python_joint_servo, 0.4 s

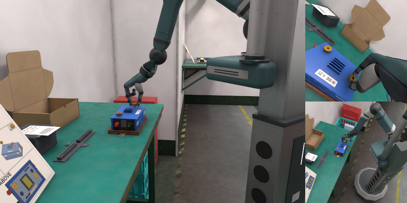R joints -46 42 122 -21 0, 401 371 90, 0 0 -100, 70 72 0, 13, tips 17 24 125, 16 58 127, 7 45 63. Torso joints 719. Base. Camera -556 841 376, 83 -50 -26, -52 -86 -1
arm.servo_j([-0.797, 0.738, 2.123, -0.365, 0.000])
arm.gripper.move(0.013)
arm.move_thumb(0.017, 0.024, 0.125)
arm.move_index(0.016, 0.058, 0.127)
arm.move_middle(0.007, 0.045, 0.063)
torso.move(0.719)
base.move(0.000, 0.000, 0.000)

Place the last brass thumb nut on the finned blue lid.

arm.servo_j([-0.797, 0.753, 2.118, -0.374, 0.000])
arm.gripper.move(0.000)
arm.move_thumb(0.017, 0.036, 0.122)
arm.move_index(0.018, 0.044, 0.123)
arm.move_middle(0.007, 0.045, 0.064)
